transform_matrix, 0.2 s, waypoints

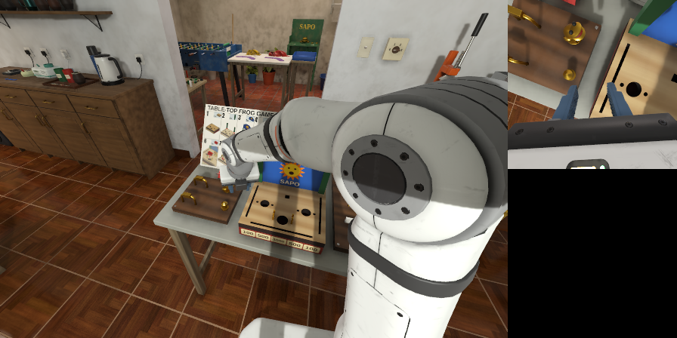R 474 288 129, 33 11 -94, 33 -94 0, 44. Base. Camera 8 164 603, 76 12 -63, 16 -99 0
matrix: 0.881 0.334 0.335 0.474 0.314 -0.942 0.115 0.288 0.354 0.004 -0.935 0.129; gripper: 0.044
base: 0.000 0.000 0.000

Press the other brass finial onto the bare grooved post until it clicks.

matrix: 0.860 0.391 0.326 0.468 0.366 -0.920 0.139 0.327 0.355 -0.001 -0.935 0.100
